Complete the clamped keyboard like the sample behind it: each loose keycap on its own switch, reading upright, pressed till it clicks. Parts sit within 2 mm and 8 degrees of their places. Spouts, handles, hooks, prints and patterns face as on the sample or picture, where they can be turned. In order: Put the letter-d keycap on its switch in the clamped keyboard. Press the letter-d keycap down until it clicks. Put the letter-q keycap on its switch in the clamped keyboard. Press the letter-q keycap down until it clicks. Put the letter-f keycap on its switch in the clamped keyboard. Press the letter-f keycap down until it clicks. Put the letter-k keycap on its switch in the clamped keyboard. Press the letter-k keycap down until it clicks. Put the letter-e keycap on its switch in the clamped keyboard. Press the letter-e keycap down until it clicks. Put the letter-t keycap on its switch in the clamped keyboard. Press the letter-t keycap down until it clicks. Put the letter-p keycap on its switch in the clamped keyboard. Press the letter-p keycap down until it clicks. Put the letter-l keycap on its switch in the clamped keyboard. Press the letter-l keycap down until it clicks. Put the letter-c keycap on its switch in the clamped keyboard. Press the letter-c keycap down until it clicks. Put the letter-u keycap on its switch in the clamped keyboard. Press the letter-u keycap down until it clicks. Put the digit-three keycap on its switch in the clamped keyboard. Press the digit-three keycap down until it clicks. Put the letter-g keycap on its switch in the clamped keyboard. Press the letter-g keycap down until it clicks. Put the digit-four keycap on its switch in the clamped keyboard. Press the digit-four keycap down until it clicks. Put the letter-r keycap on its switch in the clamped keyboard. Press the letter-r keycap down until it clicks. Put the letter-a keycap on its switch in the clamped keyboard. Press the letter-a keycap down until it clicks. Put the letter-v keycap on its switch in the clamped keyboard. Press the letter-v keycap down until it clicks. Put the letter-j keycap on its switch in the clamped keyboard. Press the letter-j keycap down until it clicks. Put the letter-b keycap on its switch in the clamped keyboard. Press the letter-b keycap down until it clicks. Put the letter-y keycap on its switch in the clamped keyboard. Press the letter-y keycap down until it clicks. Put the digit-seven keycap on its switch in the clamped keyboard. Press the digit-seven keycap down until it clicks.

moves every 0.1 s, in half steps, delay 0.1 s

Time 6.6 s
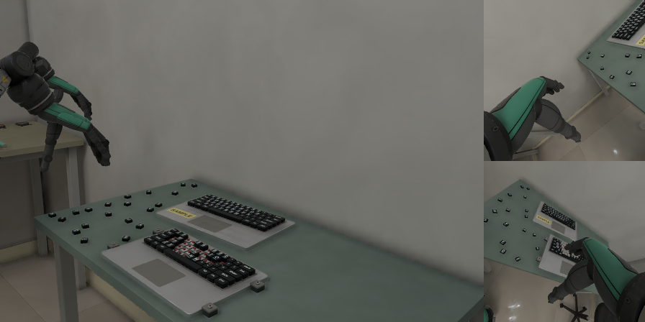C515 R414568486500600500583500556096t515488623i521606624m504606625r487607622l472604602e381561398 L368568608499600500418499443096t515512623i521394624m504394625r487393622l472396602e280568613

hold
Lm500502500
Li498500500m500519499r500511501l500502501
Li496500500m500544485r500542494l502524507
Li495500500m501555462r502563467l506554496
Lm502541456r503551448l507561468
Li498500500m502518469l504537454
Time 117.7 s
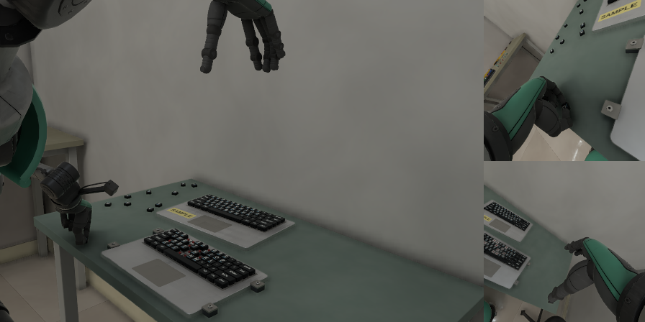C515 R499512436500600500573500569096t515488623i521606624m504606625r487607622l472604602e465485338 L406626511499600502512502401005t517469607i518442609m507457574r490460566l479461560e334564522

L503488501498502501500r500500497l500500497e503490505
L512474501500508500500m500500497r500500497e504484509
L537460506500526500500m500500498l501500498
L566452512500546500500
L594462518500568500500
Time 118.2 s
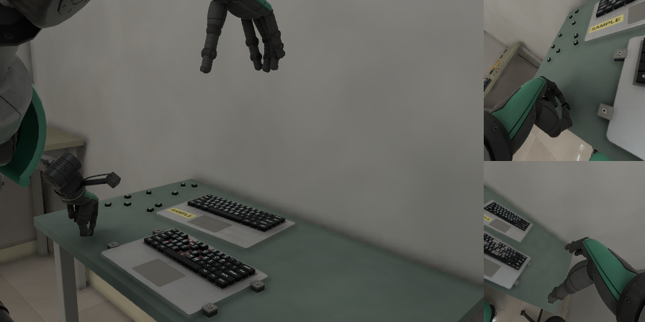C515 R499512436500600500573500569096t515488623i521606624m504606625r487607622l472604602e465485338 L414619513499600502493502400005t517469607i518442609m507456570r490460562l479460556e336560524

L610478519500584500500
L613490516499590498500e520472514
L608496511499592498500
L599498507499592498500
L591498504499592498500
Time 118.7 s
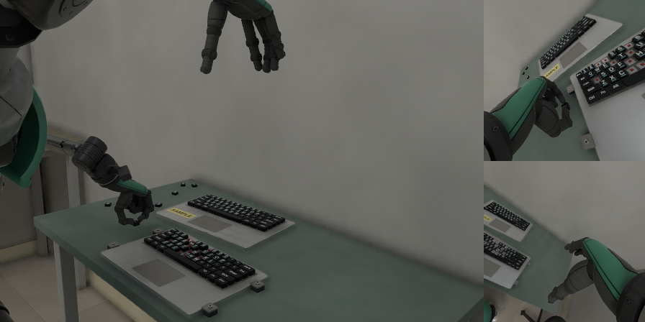C515 R499512436500600500573500569096t515488623i521606624m504606625r487607622l472604602e465486338 L443616516499600501423500436005t517469607i518442609m507456570r490460562l479460556e343554527

L582500500499592498500e535476507
L576500496498590496500e546474507
L565498492498584496500e554472505
L556498490498576496500e555480499
L548498490499574498500
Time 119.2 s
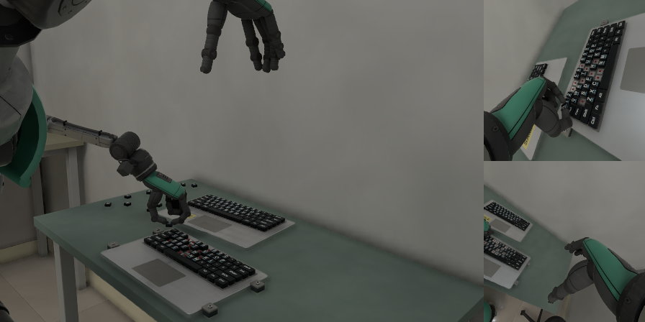C515 R499512436500600500573500569096t515488623i521606624m504606625r487607622l472604602e465485338 L461616515500600500401500510005t517469607i518442609m507456570r490460562l479460556e356547528

L544502485499576498500
L538506481499574498500
L529510481499566498500
L521514483499552498500
L512518488501534497500
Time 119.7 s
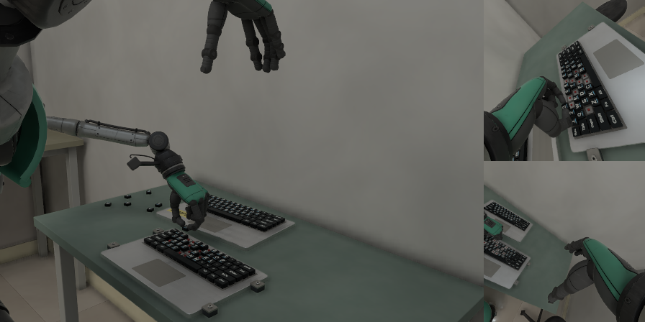C515 R499512436500600500573500569096t515488623i521606624m504606625r487607622l472604602e465485338 L471618511500600499425501566005t517469607i518442609m507456570r490460562l479460556e373553522

L505516491501518497500
L499510498500508500500
L500502500
hold
L500498500
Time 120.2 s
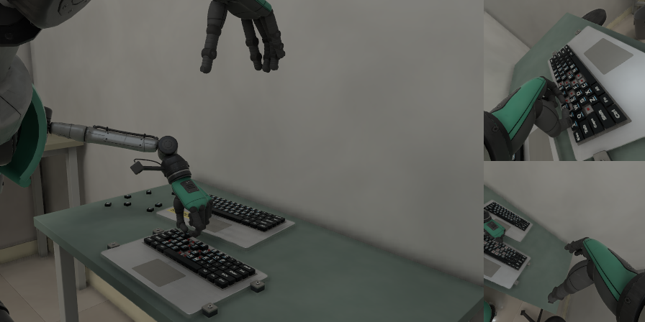C515 R499512436500600500573500569096t515488623i521606624m504606625r487607622l472604602e465485338 L471621510501600499431502572005t517469607i518442609m507456570r490460562l479460556e376554520

L499500498500498500500
L499504498498496501500
L499508498498496501500
L500512500
L500512500
hold
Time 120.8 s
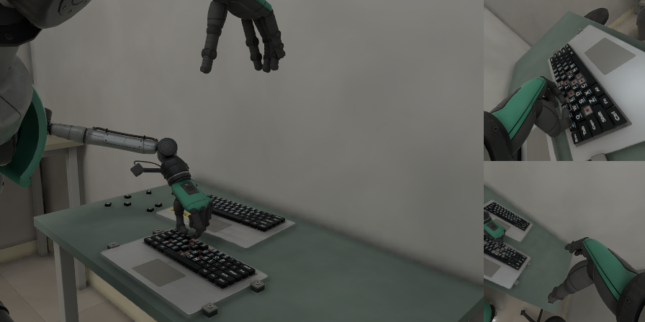C515 R499512436500600500573500569096t515488623i521606624m504606625r487607622l472604602e465485338 L471623510501600498429502570005t517468607i518442609m507456570r490460562l479460556e376555519

hold
L499504498
Lt501500500i500501500
Lt500501500i500499500
Lt500502500i500498500
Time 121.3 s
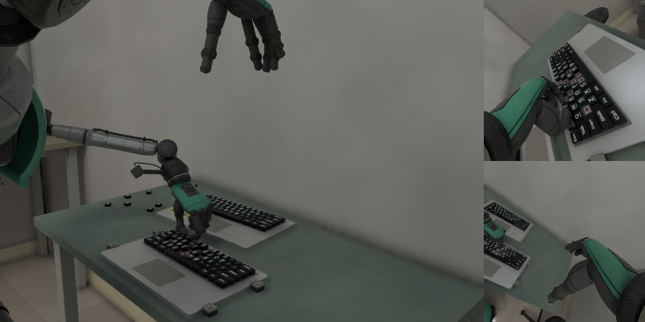C515 R499512436500600500573500569096t515488623i521606624m504606625r487607622l472604602e465485338 L471623510501600498429502570005t517468606i518441609m507456570r490460562l479460556e376555519

L499498498t500503501i500497500
L498490501501500502500t500504502i499497500
L490486512501500506500t500508501i499491499m500500501r500500501l500500501
L480488523501500511500t499511500i498487499m500500503r500500502l500500502e500480509
L476494528502500513500t498510501i498486499
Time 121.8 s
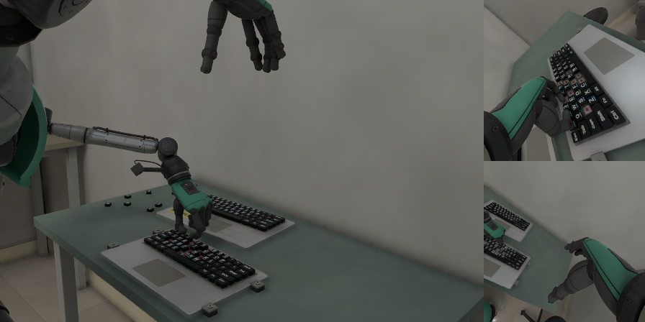C515 R499512436500600500573500569096t515488623i521606624m504606625r487607622l472604602e465485338 L470621511497600498429499570015t517475607i517434608m507456571r490460563l479461557e376553520

L479496526504500512500t498507500m500500503r500500502l500500502
L487498515502500508500t499503500r500500502
Lt501501499i500499500
hold
hold
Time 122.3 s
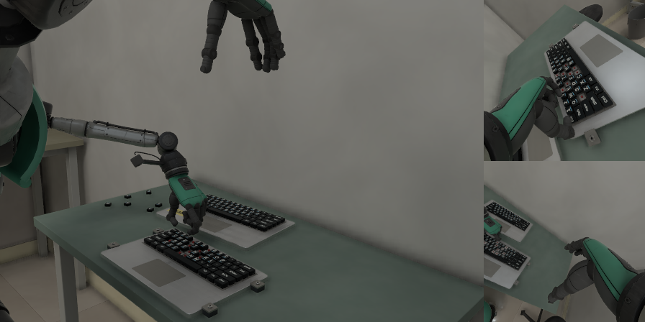C515 R499512436500600500573500569096t515488623i521606624m504606625r487607622l472604602e465486338 L466621516490600500429494570029t516484607i516423608m507457574r490460566l479461559e376552521

hold
hold
L496504502501500511500
L493514504502498521500
L495528503502498517500
L495538503
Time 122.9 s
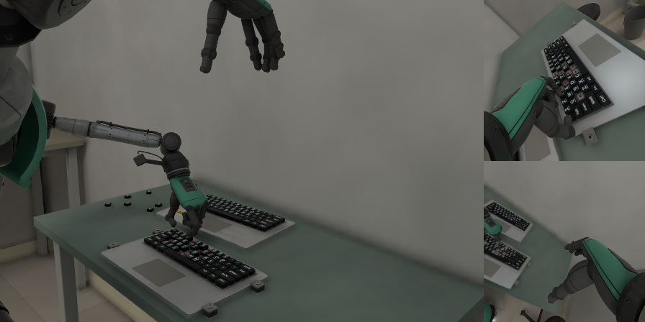C515 R499512436500600500573500569096t515488623i521606624m504606625r487607622l472604602e465485338 L465622516482598500429487570029t517484607i516423607m507457574r490460566l479461559e381551518

L491538504
Li499497505
L490532507i498496506
Lt499500500i498495507
Li498494508
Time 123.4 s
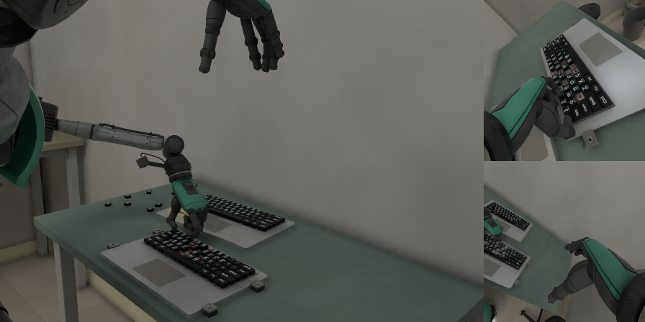C515 R499512435500600500573500569096t515488623i521606624m504606625r487607622l472604602e465486338 L466623515483598498429489570028t517484607i517425603m507457574r490460566l479461559e381552518

L490528507t500498500i499498507
L491506504t501495500i500502505
L495486503i500503503
L496478500t500495500i500504501
L499472498i500504500
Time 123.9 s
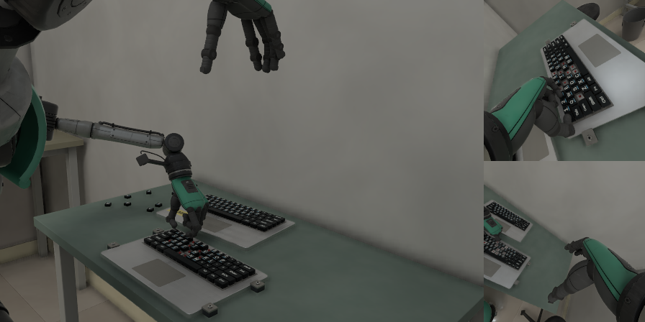C515 R499513436500600500573500569096t515488623i521606624m504606625r487607622l472604602e465486338 L465621516481598499430487570023t517479607i517427608m507457574r490460566l479461559e380551519

L499466498
L499462498e497478508
L500470500t500502499e496480506
L501482502t500500499i500502499m500500498r500500499l500500499
L500492500i500501500m499500500r499500500l500500501
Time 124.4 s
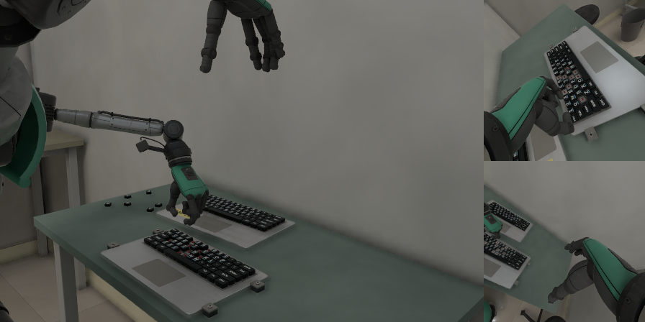C515 R499512436500600500573500569096t515488623i521606624m504606625r487607622l472604602e465485338 L465613516480598500430486570020t516478606i517430608m507457574r490460566l479461559e379547521

L500496500i500502499l500501500
Lm500500499r500500499l500500499
Lt501499500i500499500m500500501r500500501l501500500
Lt501499501r500500501
Lr500500501l500500501 B504501500
B510503500
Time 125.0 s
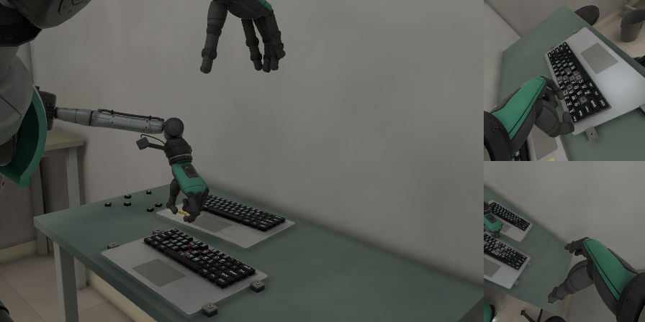C515 R499512436500600500573500569096t515488623i521606624m504606625r487607622l472604602e466485338 L465612516480598500430486570017t517476606i517431607m506457574r490460566l479461559e379547521

B517505500
B523507500
B529508500
B534509500
B536510500
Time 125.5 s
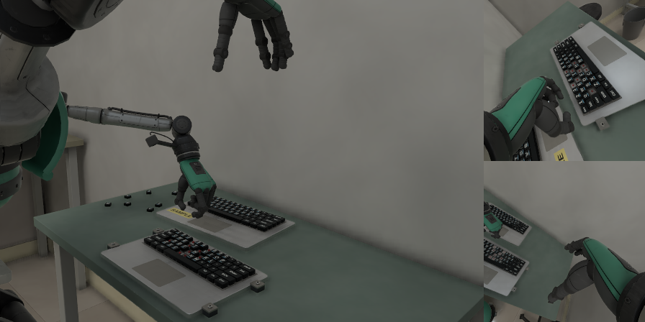C515 R505512446500600500573500569096t515488623i521606624m504606625r487607622l472604602e473485350 L471612526480598500430486570017t517476607i517431608m506457575r490460566l478461560e386547533

B537511500
B537510500
B535510501
B532509501
B528508500
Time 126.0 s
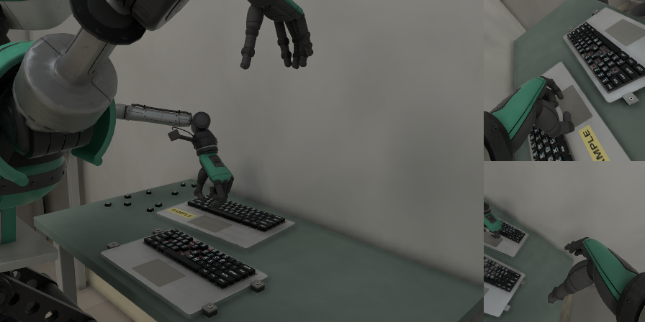C515 R516513465500600500573500569096t515488623i521606624m504606625r487607622l472604602e483485367 L481613544480598500430486570017t517476607i517431608m506457575r490460566l478461560e396547550

B523506500
B516504500
B509502500
hold
hold
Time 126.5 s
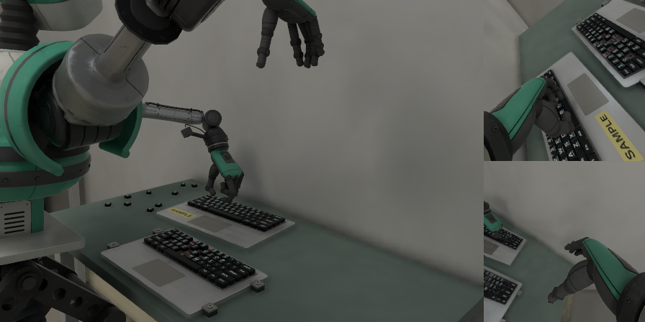C515 R521513473500600500573501569096t515488623i521606624m504606625r487607622l472604602e487485374 L486613553480598500430486570017t517476607i517431608m506457575r490460566l478461560e400547557

hold
hold
hold
L489500505499508498500
L471500510499518498500
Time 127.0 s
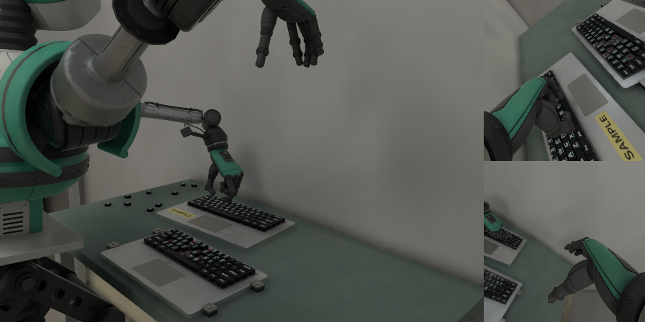C515 R521512472500600500573500569096t515488623i521606624m504606625r487607622l472604602e487485374 L486612552480598500430486570017t517476607i517431608m506457575r490460566l478461560e400547557

L444500517500532496500
L418500524499546494500
L398504532496558493500
L387508538494566492500e436498520
L382508540494568492500
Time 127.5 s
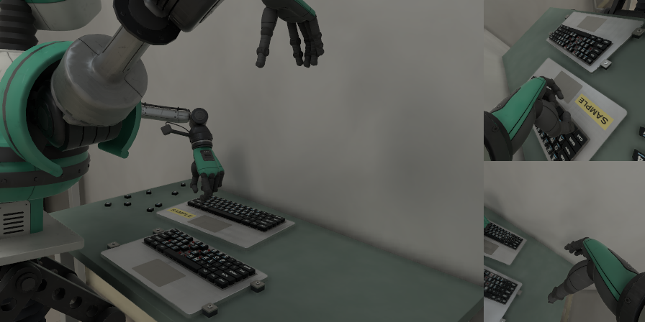C515 R520512472500600500573500569096t515488623i521606624m504606625r487607622l472604602e487485374 L467613559487599506462490592017t517476607i517431608m506457575r490460566l478461560e386547562

L382508540492570493500
L381510538491570495500
L382510540491570495500
L384514541490568498500e452490506
L391520538490564498500e458490505
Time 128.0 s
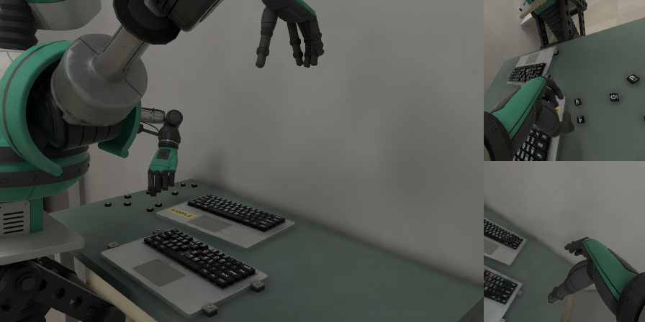C515 R520512472500600500573500569096t515488623i521606624m504606625r487607622l472604602e487485374 L435616569498600503524498597017t517476607i517431608m506457575r490460566l478461560e370546565

L415530531493552499500
L441540520494536501500
L467538510496520502500
L487528504501508502500
L496514502
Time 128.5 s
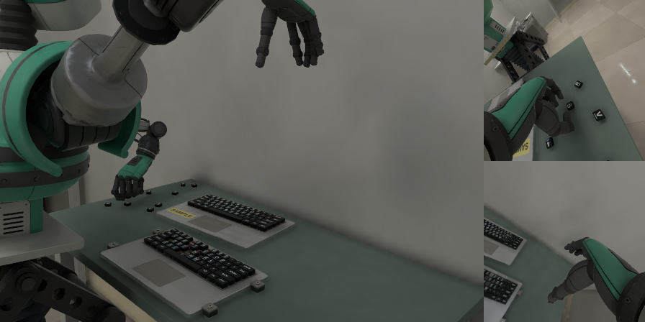C515 R520512472500600500573500569096t515488623i521606624m504606625r487607622l472604602e487485374 L418624575499600498556502583017t517476607i517431608m506457575r490460566l478461560e365548565

hold
hold
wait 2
L502498499
L501498497
hold
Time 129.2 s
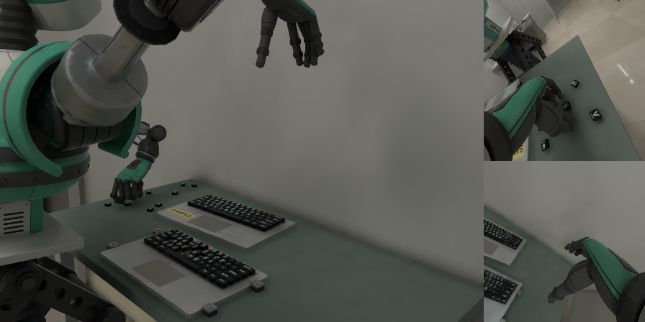C515 R520512472500600500573500569096t515488623i521606624m504606625r487607622l472604602e487485374 L418625575499600499557502582017t517476607i517431608m506457575r490460566l478461560e366548565

hold
L500500500
hold
L499502498t500495499i500505500
L498508496498500501500
L496510497t500495500
L499506498i500505500
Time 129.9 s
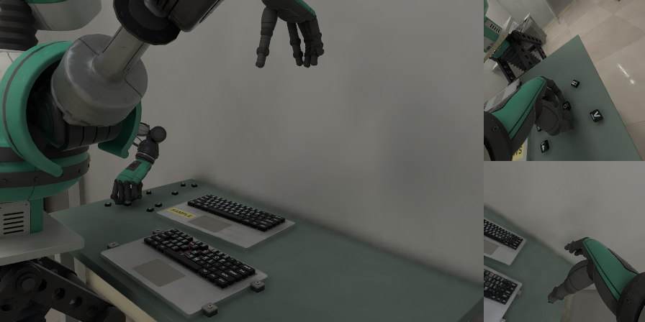C515 R520512472500600500573500569096t515488623i521606624m504606625r487607622l472604602e487485374 L418627574498600498557503582011t517471606i517435608m506457574r490460566l478461560e366549565

hold
Lt500499500i500505500
Lt500498500i500505500
Lt500497500i500505500
Lt500497500i500505500
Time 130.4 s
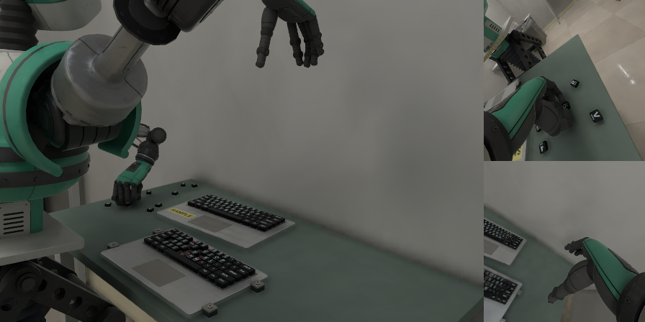C515 R520512472500600500573500569096t515488623i521606624m504606625r487607622l472604602e487485374 L418627574498600498557503582005t517468607i518441608m506457574r490460566l478461560e366549565

Lt500500499i500501499
Lt501499498i501502498m500500498r500500498l501500498
L499494498t501498498i501503498m500500497r500500497
L501482497m500500497l501500497
L512464483500492500500m500500497r500499498
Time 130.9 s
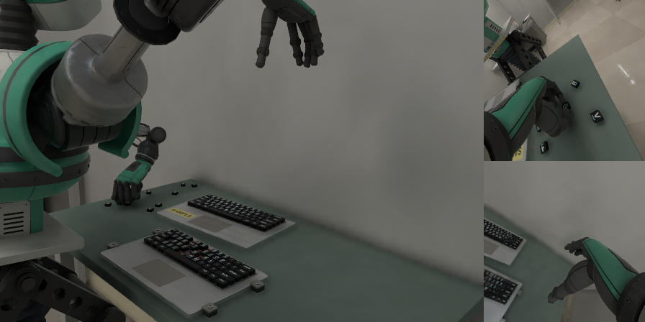C515 R520512472500600500573500569096t515488623i521606624m504606625r487607622l472604602e487485374 L418625574498600498556503582004t518468606i519441608m506457572r490460564l479461557e365548565

L527450460500480500500r500499498
L542454437500468500500l500499499e493486504
L559470415500458500500
L568486402500452500500
L571496396500450500500
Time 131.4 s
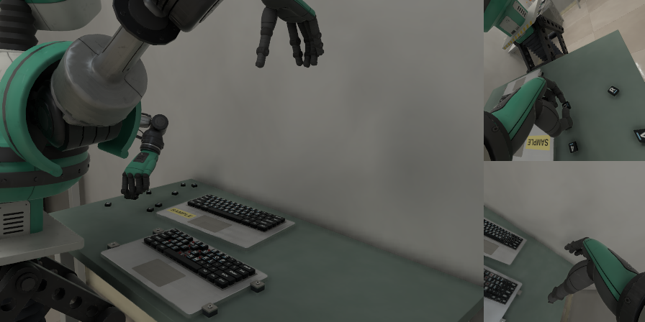C515 R520512472500600500573500569096t515488623i521606624m504606625r487607622l472604602e487485374 L431616556499600499529502596004t518468606i519441608m506457570r490459562l479460556e364547565

L571500396497448499500e512512497
L571500396497448499500e514510497
L571500396499448498500e518512496
L573500395499450498500e522516496
L573500395499448498500e530514494
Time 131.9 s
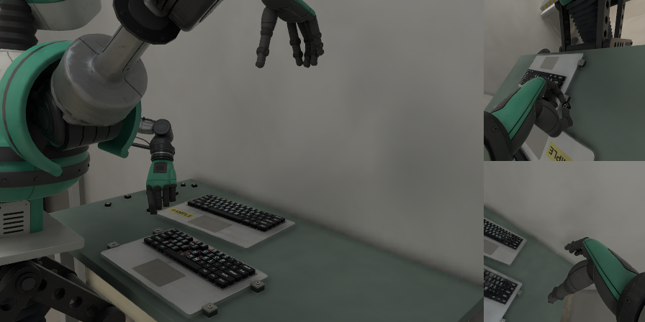C515 R520512472500600500573500569096t515488623i521606624m504606625r487607622l472604602e487485374 L450616528499600498482502598004t518468606i519441608m506457570r490459562l479460556e369550564

L571502394499448498500e537514493
L571500396501450497500e547512490
L571502399501450497500e556512488
L562506409499456498500e557512485
L552512423499464498500
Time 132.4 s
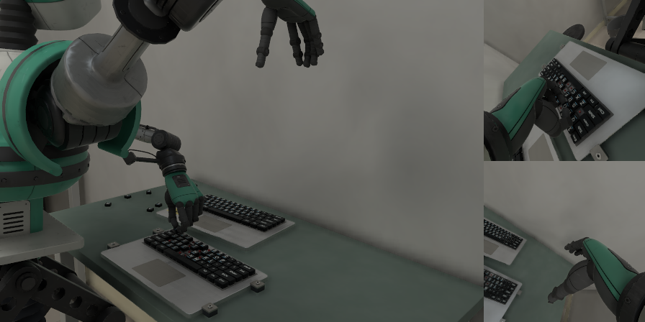C515 R520512472500600500573500569096t515488623i521606624m504606625r487607622l472604602e487485374 L467616504499600498444501583004t518468606i519441608m506457570r490459562l479460556e380553562

L536518447501474497500
L521520470501484497500
L509516487
L503508496499498498500
hold
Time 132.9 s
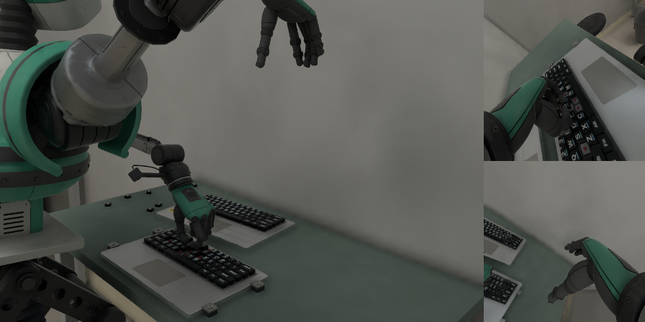C515 R520512472500600500573500569096t515488623i521606624m504606625r487607622l472604602e487485374 L474620494500600498431502572004t518468606i519441608m506457570r490459562l479460556e389557558

hold
hold
L501504502497502504500
L501508502494504505500
L501512502495504504500
L500512500
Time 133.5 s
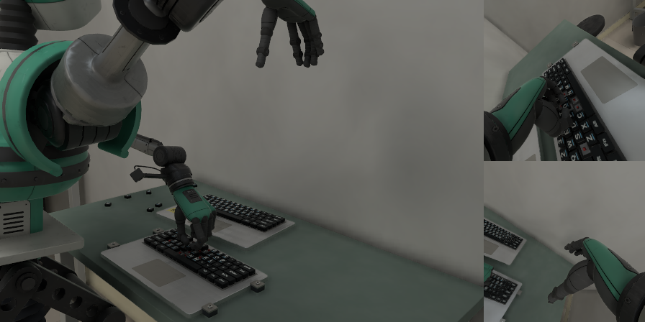C515 R520512472500600500573500569096t515488623i521606624m504606625r487607622l472604602e487485374 L474621494499600496431502573004t518468606i519441608m506457570r490459562l479460556e389557558

L500508500
Lt499499499i500504498m500500499
hold
hold
Lt499499500i500503499
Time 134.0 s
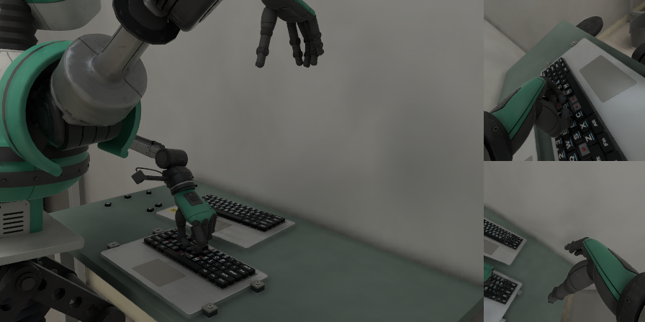C515 R520512472500600500573500569096t515488623i521606624m504606625r487607622l472604602e487485374 L474622494498600495432502573004t518468606i518441608m506457569r490459562l479460556e390558557

L501504502t500499500i500501500
Lt500501500i500499500
Lt500502500i500498500
L500498500t500503501i500497500
L497492504t500504501
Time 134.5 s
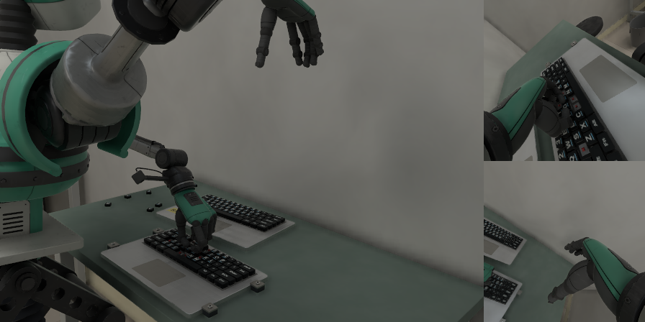C515 R520512472500600500573500569096t515488623i521606624m504606625r487607622l472604602e487485374 L474623494498600495432502573005t518469606i518441608m506457569r490459562l479460556e390558557

L490488512502500504500t499506500i499493500m500500501r500500501l500500501
L481488520504500507500t499509500i499489499m500500503r500500502l500500502
L476492523505500511500t498512501i498485500m500500504
L477496522507500510500t499509501m500500504r500500502l500500502
L487500515t498505500r500500502e496486506
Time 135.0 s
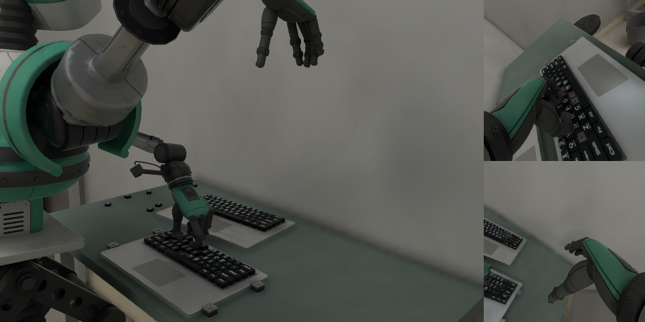C515 R520512472500600500573500569096t515488623i521606624m504606625r487607622l472604602e487485374 L470620498492600498432496573025t517481607i517426608m506457572r490459564l478460557e387555560

Lt499501499
L498500501t500500499r500501501l500501501
hold
L498500501499500503500
L496504502502500513500
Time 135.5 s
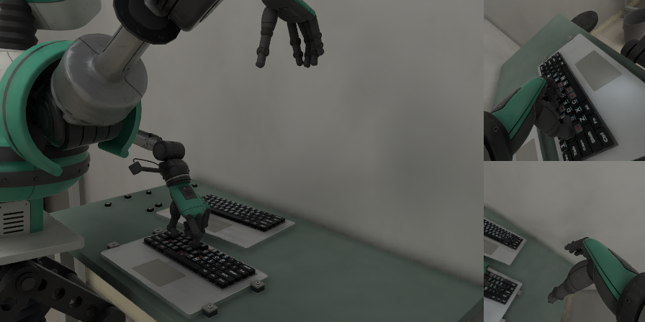C515 R520512472500600500573500569096t515488623i521606624m504606625r487607622l472604602e487485374 L468621500490599499432494573029t516483607i516422608m506457574r490460566l478461559e387554560

L495512503503498521500
L495526503501498515500l501500500
L495538504
L494538505
hold
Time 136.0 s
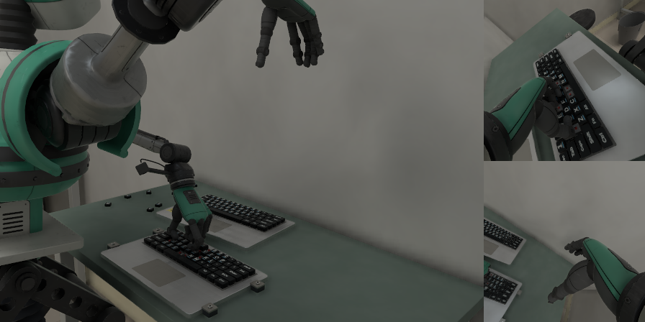C515 R520512472500600500573500569096t515488623i521606624m504606625r487607622l472604602e487485374 L468623499483598499432489573028t516483607i517425603m506457574r490460566l479461559e390555558

Li498496506
Li498496507
L490526507t500498500i498499506
L494506505505500506500t500495500i499502505
L495484504
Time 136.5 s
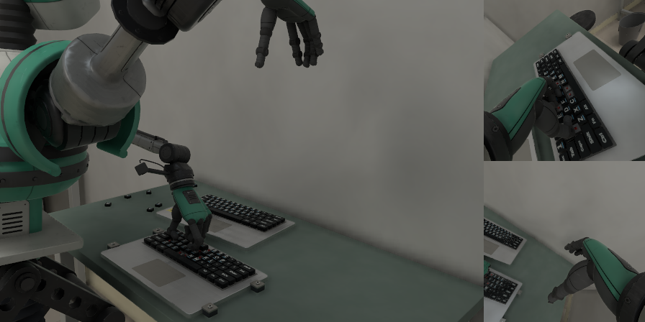C515 R520512472500600500573500569096t515488623i521606624m504606625r487607622l472604602e487485374 L468622500482598499432489573026t516481607i516424606m506457574r490460566l479461559e390555559

L495476509t501496500i500504502
L494472519503498501500i501505500
L484476544501494497500t501498500
L474480570499488494500e438478524
L465488593499486494500e420478524
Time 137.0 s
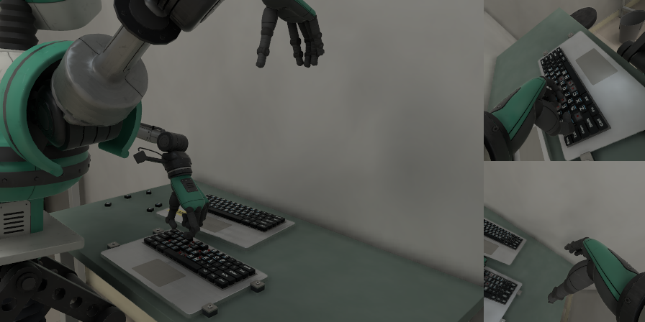C515 R520512472500600500573500569096t515488623i521606624m504606625r487607622l472604602e487485374 L464616509483599499429488569018t517477607i517430608m506457574r490460566l479461559e382550562

L461494606501484493500t500500499i500502499m500500499r500500499l500500499e413482518
L460500609500484491500t499500500i499500500m500500501r500500501l500500501e412486512
L461500611500484491500i500501500m500499500r500499500l500500501e418486505
L461500611501484493500t500499500i500499500m500500501r500500501e426486499
L461500611503484492500e433486495
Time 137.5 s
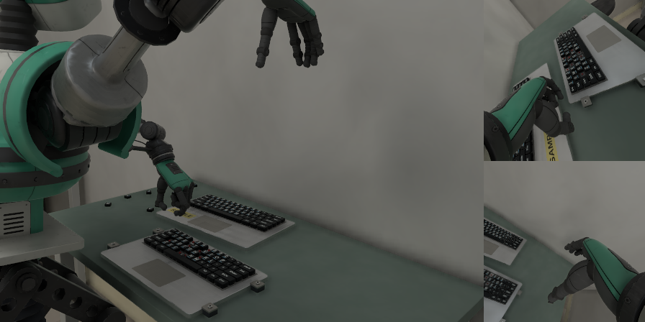C515 R520512472500600500573500569096t515488623i521606624m504606625r487607622l472604602e487485374 L454616538491600497419494558018t516476606i517431608m506456574r490460566l479461560e360546565

L460500609503484492500e441488493
L460502609501484493500e450490493
L462508608501484493500e459492493
L464518600503486492500
L472528579504488494500
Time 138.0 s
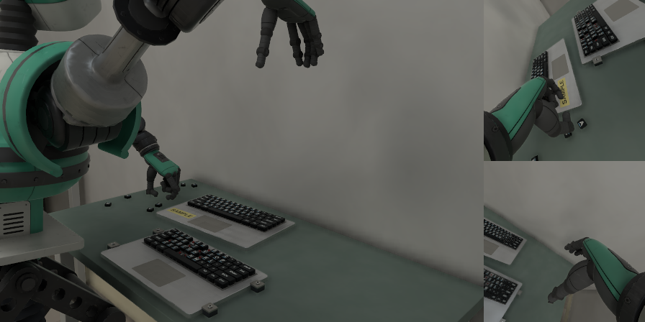C515 R520512472500600500573500569096t515488623i521606624m504606625r487607622l472604602e487486374 L444618567499600498411500545017t517475606i517430607m506457575r490460566l479461560e347544563

L480538554503492496500
L491534531501496497500
L497526513
L499514503
hold
